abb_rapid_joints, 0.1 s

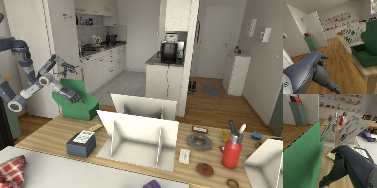R joints -21 32 23 95 -5 -78 29, 606 -134 176, 24 42 -88, 90 -43 4, 72, tips 15 -12 123, 15 106 124, 6 44 75, -10 40 66, -21 39 60. L joints 84 25 -34 113 71 -94 -15, 407 347 226, 28 -43 -86, -95 3 -32, 72, tips 15 12 123, 15 -106 124, 6 -44 75, -10 -40 66, -21 -39 60. Torso joints 603. Base. Camera 1011 -1281 687, 3 93 -36, 100 -2 3
T_ROB_R: MoveAbsJ [-21.0,32.4,23.1,95.2,-4.8,-77.7,29.4], vmax, fine, tool0;
T_ROB_R: g_MoveTo 71.9;
T_ROB_R: Set_thumb [15.1,-12.3,123.0];
T_ROB_R: Set_index [15.4,105.5,123.8];
T_ROB_R: Set_middle [6.0,43.7,74.6];
T_ROB_R: Set_ring [-9.7,39.8,66.3];
T_ROB_R: Set_little [-21.5,39.0,59.9];
T_ROB_L: MoveAbsJ [84.2,25.1,-33.6,113.0,70.6,-93.5,-14.8], vmax, fine, tool0;
T_ROB_L: g_MoveTo 72.0;
T_ROB_L: Set_thumb [15.1,12.3,123.0];
T_ROB_L: Set_index [15.4,-105.5,123.8];
T_ROB_L: Set_middle [6.0,-43.8,74.7];
T_ROB_L: Set_ring [-9.8,-39.8,66.1];
T_ROB_L: Set_little [-21.5,-39.0,59.9];
Set_torso [603.4];
Set_base [0.0,0.0,0.0];

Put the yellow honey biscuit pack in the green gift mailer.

T_ROB_R: MoveAbsJ [-10.7,33.4,14.8,85.5,1.2,-69.2,31.1], vmax, fine, tool0;
T_ROB_R: g_MoveTo 71.6;
T_ROB_R: Set_thumb [14.9,-12.0,123.1];
T_ROB_R: Set_index [15.6,105.6,124.2];
T_ROB_R: Set_middle [6.0,43.9,73.8];
T_ROB_R: Set_ring [-9.8,39.9,66.1];
T_ROB_R: Set_little [-21.3,39.0,59.8];
T_ROB_L: MoveAbsJ [84.2,25.0,-33.7,113.0,70.6,-93.5,-14.9], vmax, fine, tool0;
T_ROB_L: g_MoveTo 71.7;
T_ROB_L: Set_thumb [15.0,11.9,123.1];
T_ROB_L: Set_index [15.6,-105.6,124.2];
T_ROB_L: Set_middle [6.0,-44.0,74.7];
T_ROB_L: Set_ring [-9.8,-39.9,65.9];
T_ROB_L: Set_little [-21.3,-39.0,59.8];
Set_base [-0.2,-0.1,0.0];
